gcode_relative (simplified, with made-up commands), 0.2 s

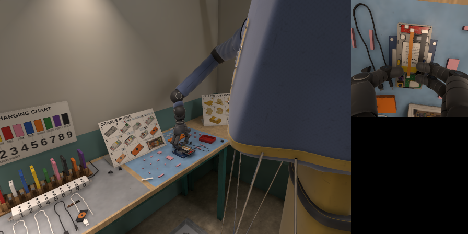R 502 -483 39, -1 -2 -100, 45 89 -2, 26, tips 0 -25 159, 15 23 159, -15 24 159. Base. Camera 155 648 676, 30 -89 -33, -95 -30 -5

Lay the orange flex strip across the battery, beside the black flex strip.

G91 G1 X0.0 Y0.0 Z0.0 A0.0 B0.0 C0.0 S30.5
